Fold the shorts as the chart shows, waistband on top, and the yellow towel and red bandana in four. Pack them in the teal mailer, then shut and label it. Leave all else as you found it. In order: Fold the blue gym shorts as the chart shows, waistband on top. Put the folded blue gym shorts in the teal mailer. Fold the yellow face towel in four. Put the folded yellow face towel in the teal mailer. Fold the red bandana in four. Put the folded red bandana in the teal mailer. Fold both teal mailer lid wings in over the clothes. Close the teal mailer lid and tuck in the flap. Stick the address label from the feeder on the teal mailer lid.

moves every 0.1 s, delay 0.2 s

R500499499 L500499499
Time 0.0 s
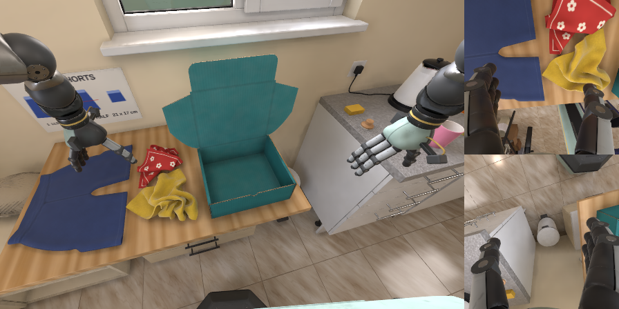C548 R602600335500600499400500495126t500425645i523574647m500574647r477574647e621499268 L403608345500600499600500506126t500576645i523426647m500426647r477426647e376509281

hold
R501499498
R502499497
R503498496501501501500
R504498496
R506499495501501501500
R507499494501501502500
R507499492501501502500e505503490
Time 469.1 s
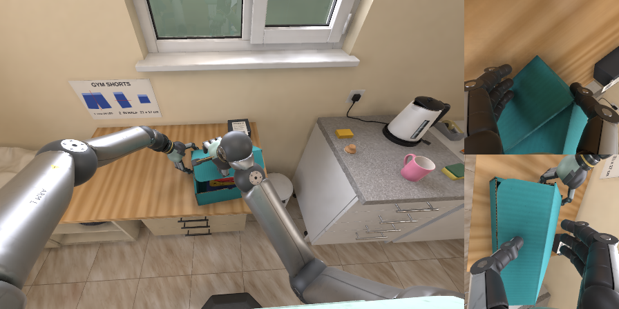C548 R484626361473581552462441571057t500462645i523537646m500536646r477536646e544630271 L451675401550583524542453578088t500554645i523448647m500448647r477448647e414573314

R500511502499500499500
R500512501498500499500t500499501
R500512502498500499500
R500512503497500498500
R500512504496500498500
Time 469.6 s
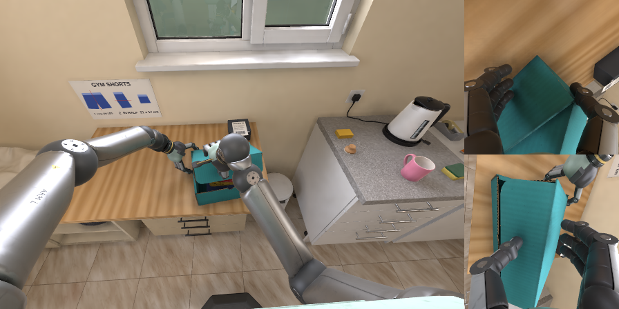C548 R484631362474583550462444573058t500461645i523537646m500537646r477536646e544630270 L451675401550583524542453578088t500554645i523448647m500448647r477448647e414573314

R499512504496500498500t500501500
R499512503497500498500
R500511502t500502500
R500510502
R500510503497500499500t500503500
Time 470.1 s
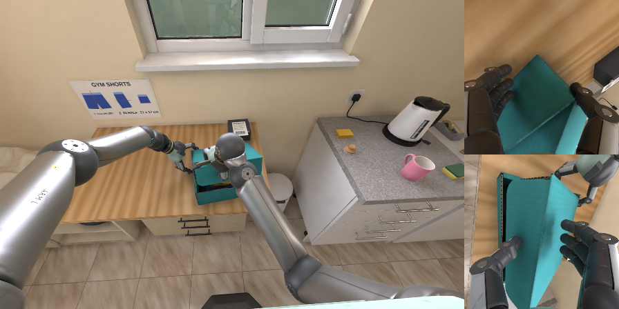C548 R483638364477587544460451577059t500459645i523537646m500537646r477536646e541629272 L451675401550583524542453578088t500554645i523448647m500448647r477448647e414573314

R499511503494500497500
R499510503495499497500t500504499
R499508502496499498500
R500503501t500505499
Rt500505500
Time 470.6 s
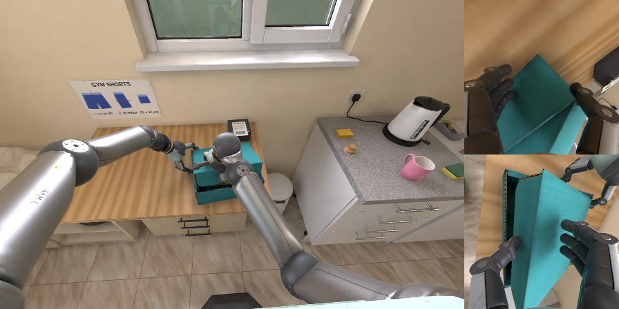C548 R483645365481591537458458580060t500459645i523537646m500537646r477536646e539628274 L451675401550583523542453578088t500554645i523448647m500448647r477448647e415573314

Rt500505500
Rt500505500
R501500500t500506500 Lt500498501
R501503500500500500500
R501506499499500499500
R501507499
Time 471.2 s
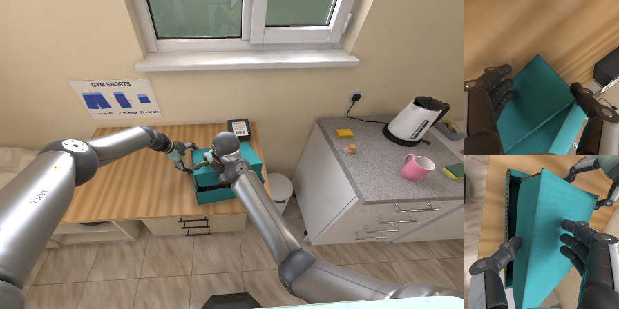C548 R483646365482592534457461581058t500461645i523537646m500537646r477536646e538627275 L451675401550583523542453578088t500554645i523448647m500448647r477448647e414573314

R501508499
R501510498 Lt500498500
R502510497502500501500
R502510497503500502500 Lt500497500
R502510497504501502500t500505500
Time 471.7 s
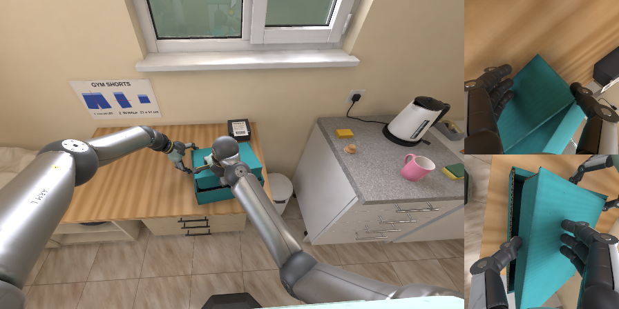C548 R483650364482593533456462582057t500461645i523537646m500537646r477536646e539628274 L451675401550583524542453578088t500554645i523448647m500448647r477448647e414573314

R502509497505501502500t500505501i500499501
R502509496504500502500i500498501
R502507497503500502500 Lt500498500
R501505498503500501500
Rt500504499i500496500
